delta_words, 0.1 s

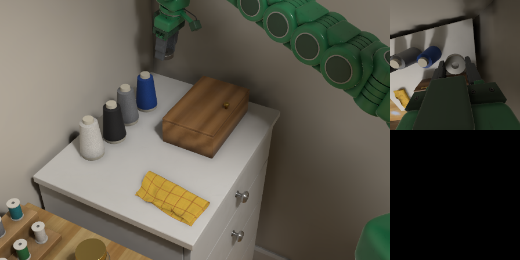R -73 697 1241, -15 99 8, 49 0 87, 47. Camera 842, 1 62 78, 100 -2 0

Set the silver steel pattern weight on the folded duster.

R right 1 up 7 near 11 tipaway 0 close 10
